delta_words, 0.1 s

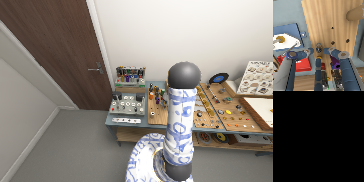R 254 663 440, 1 100 0, -74 1 67, 31, tips 0 -23 147, 20 12 147, -20 11 146. Base. Head 3 48. Camera 1614, 0 74 67, 100 0 0

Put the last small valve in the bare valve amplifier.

R left 1 down 4i500500500m500500500 B500500500
